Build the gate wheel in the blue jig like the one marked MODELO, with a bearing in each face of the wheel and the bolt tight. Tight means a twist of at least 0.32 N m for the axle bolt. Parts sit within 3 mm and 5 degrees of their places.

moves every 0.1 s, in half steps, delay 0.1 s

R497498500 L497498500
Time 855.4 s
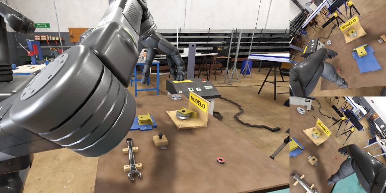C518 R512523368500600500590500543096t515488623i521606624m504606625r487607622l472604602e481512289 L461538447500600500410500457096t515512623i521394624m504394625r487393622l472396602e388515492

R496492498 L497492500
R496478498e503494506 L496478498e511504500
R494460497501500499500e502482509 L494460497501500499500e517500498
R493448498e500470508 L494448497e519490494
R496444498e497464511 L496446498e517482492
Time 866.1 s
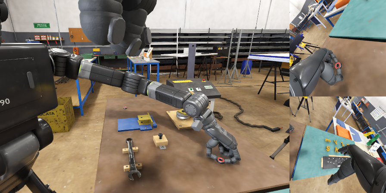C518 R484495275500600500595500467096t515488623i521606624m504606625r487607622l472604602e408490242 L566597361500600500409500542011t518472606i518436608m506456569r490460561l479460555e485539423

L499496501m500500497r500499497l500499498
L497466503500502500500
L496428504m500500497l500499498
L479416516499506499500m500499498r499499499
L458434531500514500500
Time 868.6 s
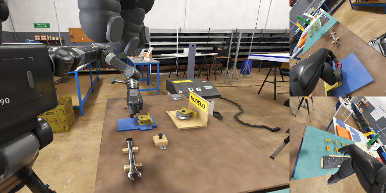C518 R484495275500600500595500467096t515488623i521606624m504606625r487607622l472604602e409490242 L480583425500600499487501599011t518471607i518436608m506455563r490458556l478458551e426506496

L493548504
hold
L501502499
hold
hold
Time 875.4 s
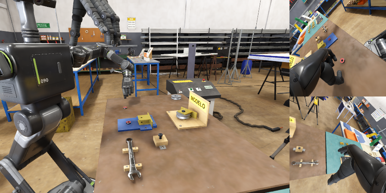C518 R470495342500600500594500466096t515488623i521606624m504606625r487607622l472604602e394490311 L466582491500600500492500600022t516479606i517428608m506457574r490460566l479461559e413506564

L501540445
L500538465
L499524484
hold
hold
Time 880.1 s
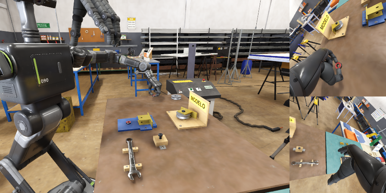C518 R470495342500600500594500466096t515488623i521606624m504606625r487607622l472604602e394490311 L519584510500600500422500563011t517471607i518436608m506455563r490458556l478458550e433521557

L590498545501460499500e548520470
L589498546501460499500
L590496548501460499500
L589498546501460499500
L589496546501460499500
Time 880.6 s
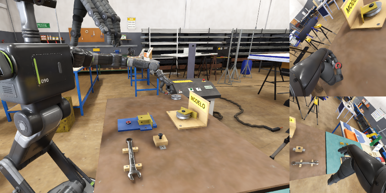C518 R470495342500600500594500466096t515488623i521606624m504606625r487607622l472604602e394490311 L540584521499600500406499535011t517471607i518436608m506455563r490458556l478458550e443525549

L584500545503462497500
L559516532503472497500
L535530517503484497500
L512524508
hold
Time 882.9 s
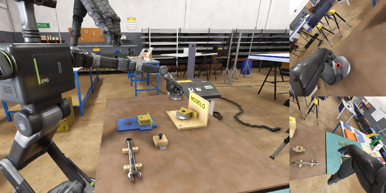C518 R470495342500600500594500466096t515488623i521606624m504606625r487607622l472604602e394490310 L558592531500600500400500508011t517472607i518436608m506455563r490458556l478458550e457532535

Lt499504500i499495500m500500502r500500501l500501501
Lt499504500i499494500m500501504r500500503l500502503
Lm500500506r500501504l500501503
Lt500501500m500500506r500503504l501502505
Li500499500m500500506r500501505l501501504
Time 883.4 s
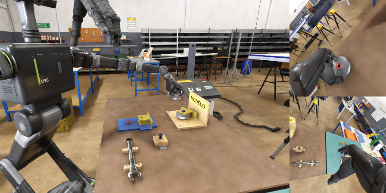C518 R470495342500600500594500466096t515488623i521606624m504606625r487607622l472604602e394490310 L558592531500600500400500508019t516477607i517430608m506456567r490459559l478459553e457532535

L497494500m500501505r500500504l500500502
L497482500r500499503l500500502
L497468500r500500502l501501502
L496460498r500500502l501501503
L496462498
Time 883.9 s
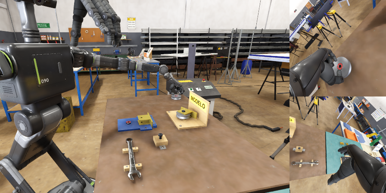C518 R471495342500600500594500466096t515488623i521606624m504606625r487607622l472604602e394490310 L558589531500600500400500509019t517477607i517429608m506457574r490460565l478461558e457530536

L499474499
L499488499
hold
hold
Lt500501501i500499502m500500501
Lt501505508i500492510m499499512
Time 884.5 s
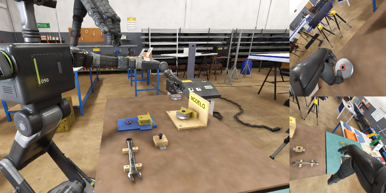C518 R471495342500600500594500466096t515488623i521606624m504606625r487607622l472604602e394490310 L558584531500600500400500508019t517477607i517429608m506457574r490460566l479461560e456529536

Lt501517516i501479516m498486534
Lt500528515i504471513m499456547
Lt500528507i506476505m501442536
Lt498518501i506488500m502452515
Lt498508499m501475501
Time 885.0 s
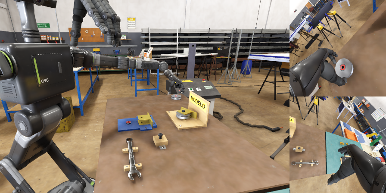C518 R470495342500600500594500466096t515488623i521606624m504606625r487607622l472604602e394490310 L558584531500600500400500508090t517507624i521396625m505409626r490460566l479461560e456529536

hold
Lm500497500
hold
Lt500496501i500501500m500502500
L496506496t500495501m500501500
L495520494499500499500t500486503i500505502m500506501r500500499l500500499
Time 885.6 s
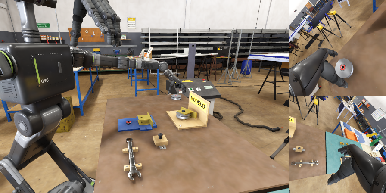C518 R470495342500600500594500466096t515488623i521606624m504606625r487607622l472604602e394490310 L558585531500600500400500508096t515510624i524396625m506394625r490460566l479461560e456529536

L495530494t500499501i500503501m500504501r499500500l500499500
L496530496500500497500m500503500r500500501
L497522497r500500501l500500501
hold
hold
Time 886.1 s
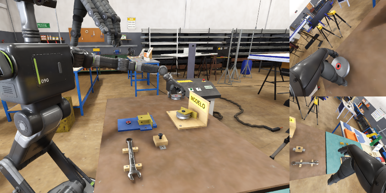C518 R471495342500600500594500466096t515488623i521606624m504606625r487607622l472604602e394490310 L558592530501600500400501509094t515507624i523399626m506399625r490460566l479461560e456532536

hold
Lt500495500i500504500m500505500
hold
Lt500496500i500504500m500505500
Lt500496500i500503500m500505500
Lt500496500i500503500m500505500
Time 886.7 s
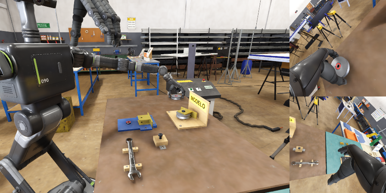C518 R470495342500600500594500466096t515488623i521606624m504606625r487607622l472604602e394490310 L558592530501600500400501509084t515502625i523404626m506404625r490460566l478461560e456532536

Lt500496500i500503500m500505500
Lt500496500i500503500m500505500
Lt500496500i500503500m500505500
Lt500496500i500503500m500505500
Lt500496500i500503500m500501500
Lt500501500i500503500m500499500
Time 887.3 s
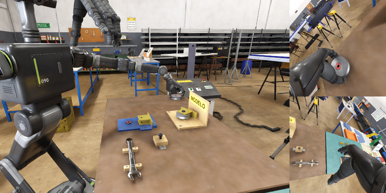C518 R470495342500600500594500466096t515488623i521606624m504606625r487607622l472604602e394490310 L558592530501600500400501508070t515496625i523411626m506411625r490460566l478461560e456532536

Li500503500
Lt500499500i500499500m500501500
Lt500480499i500507500m500510499r500500498l501500498
Lt502464495i499516500m500518497r500500497l501500497
Lt503456490i499522498m500521495r500500497
Lr500500497l501500497
Lt503457489i498524497m500523494r500500497
Lr500500497l501500498
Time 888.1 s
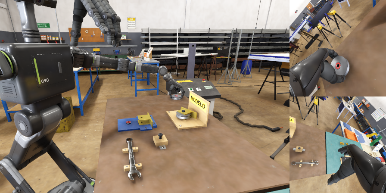C518 R471495342500600500594500466096t515488623i521606624m504606625r487607622l472604602e394490310 L558592530501600500400501508063t515491624i524412626m506414625r490460563l479461557e456532536

Lr500500497l500500498
hold
Lr500499497l500500498
hold
L496492498
L496490498r499499498l500499499
hold
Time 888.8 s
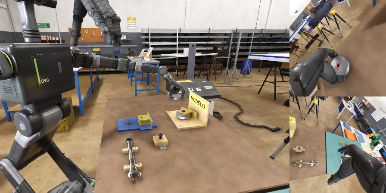C518 R471495342500600500594500466096t515488623i521606624m504606625r487607622l472604602e394490310 L558592530501600500400501508063t515491624i524413625m506414625r490459558l479461553e456532536

hold
L496486498r500498499l500499499
L496458496
L491430490500502500500e494468517
L475430466500512500500
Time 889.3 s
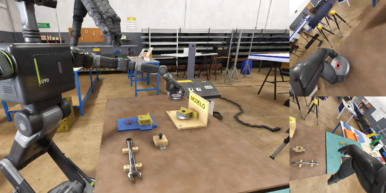C518 R471495342500600500594500466096t515488623i521606624m504606625r487607622l472604602e394490310 L557588530501600500400501509063t515491624i524413625m506414625r490457556l478459551e455529538

L451450444500520500500
L434474422500528500500
L427484412500532500500
L426494405499534501500
L426494405499534501500
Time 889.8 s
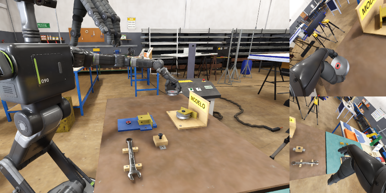C518 R470495342500600500594500466096t515488623i521606624m504606625r487607622l472604602e394490310 L546580516501600500403501526063t515491624i524413625m506414625r490457556l478459551e448525546

L424494405499534501500
L424494405500536500500
L424494405499536499500
L425494403497534500500t505457490l500499500e497496503
L424494405499534501500e501498499
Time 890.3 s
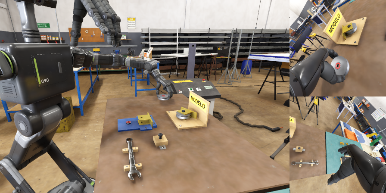C518 R471495342500600500594500466096t515488623i521606624m504606625r487607622l472604602e394490310 L527580492502600500416501554063t515491624i524413625m506414625r490457556l478459551e443525550

L426494405499534501500e509504492
L425494406500534500500e513508488
L425494406500534500500e518506487
L424494405500534500500
L425494406499534501500
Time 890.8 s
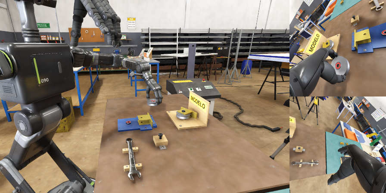C518 R471495342500600500594500466096t515488623i521606624m504606625r487607622l472604602e394490310 L509580469501600500435501576063t516491624i524413625m506414625r490457556l478458551e445525549

L426494408499534501500
L425494406500534500500
L425494406500534500500
L425494406499534501500
L429496411499532501500
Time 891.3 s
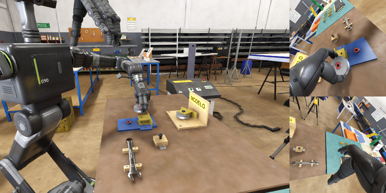C518 R471495342500600500594500466096t515488623i521606624m504606625r487607622l472604602e394490311 L490580445501600499460501592063t516491624i524413625m506414625r490457556l478458551e453530540

L431502416500530500500e539518445
L452520441500522500500t502457489e526518457
L473536471500512500500e511520476
L490530493e500516492
Le499506499
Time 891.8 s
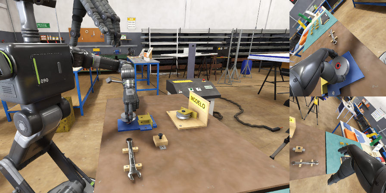C518 R470495342500600500594500466096t515488623i521606624m504606625r487607622l472604602e394490310 L477585428500600499481501598063t516491624i524413625m506414625r490457556l478458551e460536529

hold
hold
hold
hold
hold
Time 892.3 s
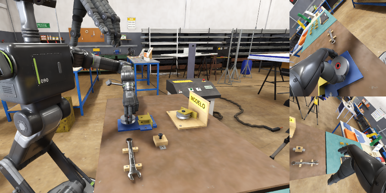C518 R470495342500600500594500466096t515488623i521606624m504606625r487607622l472604602e394490310 L477586428500600499481501598063t516491624i524413625m506414625r490457556l478458551e460536529

L500498503
hold
L499498501
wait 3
L499500501
L499508501
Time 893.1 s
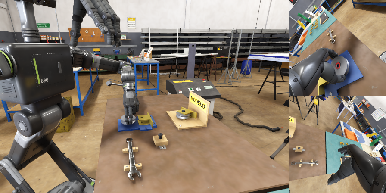C518 R470495342500600500594500466096t515488623i521606624m504606625r487607622l472604602e394490310 L477587428500600499481501598063t516491624i524413625m506414625r490457556l478458551e460537529

L499512501
L499510499
L499504499
hold
hold
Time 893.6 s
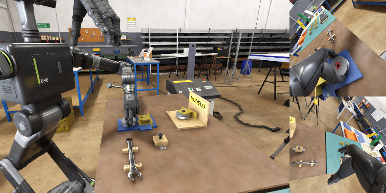C518 R470495342500600500594500466096t515488623i521606624m504606625r487607622l472604602e394490310 L477590428500600499481501598063t516491624i524413625m506414625r490457556l478458551e459538529

L508496503
L521494505
L535494509
L539496507
L539496507
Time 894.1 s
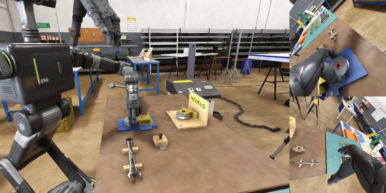C518 R471495342500600500594500466096t515488623i521606624m504606625r487607622l472604602e394490310 L483590429500600499481501598063t515491624i524413625m506414625r490457556l478458551e460537528

L539496507
L538496509
L538496509
L531496507
L521496505
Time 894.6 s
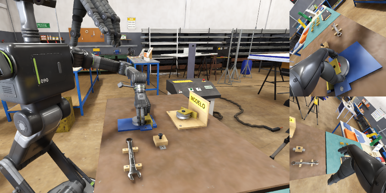C518 R470495342500600500594500466096t515488623i521606624m504606625r487607622l472604602e394490310 L492590431500600499481501598063t515491624i524413625m506414625r490457556l478458551e460537527

L510496502
hold
L499496501
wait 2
L497496500
hold
L494496500
hold
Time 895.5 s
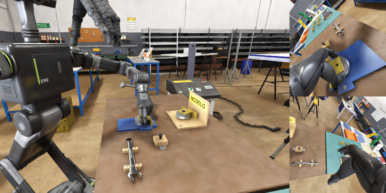C518 R470495342500600500594500466096t515488623i521606624m504606625r487607622l472604602e394490310 L494590431500600499481501598063t515491624i524413625m506414625r490457556l478458551e461537527

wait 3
L497498500
L497502500t503467494i499517499m500518497
Lt501488499i500506500m500506499
Lt500501500i500499500m500499500
Lt500501500i500499500m500498500
Lt500501500i500498500m500498500
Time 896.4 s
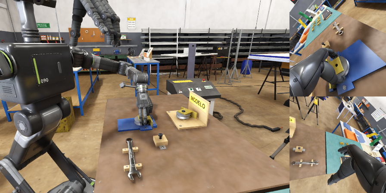C518 R470495342500600500594500466096t515488623i521606624m504606625r487607622l472604602e394490310 L494590431500600499481501598067t515494624i524411625m506413625r490457556l478458551e461537527

Lt500501500i500498500m500497500
Lt500505500i500495500m500494500r500501501l500501501
Lt500512500i500490500m500488500r500501502l500500503
Li500490500r500502506l500501504
Lt500506500i500495500m500495500r500501504l501503504
L500494500i500501500m500501500r500501507l501502505
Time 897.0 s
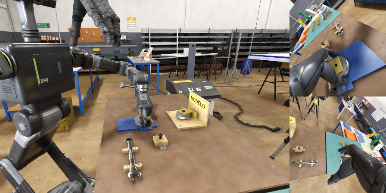C518 R470495342500600500594500466096t515488623i521606624m504606625r487607622l472604602e394490310 L494590431500600499481501598089t515505624i524400625m506401625r490458559l478459554e461537527

L500474500t500499500
L499452501m500501500r500501503
L499440501r500500501l501500502e507472505
L497444500r500500501
L497464500
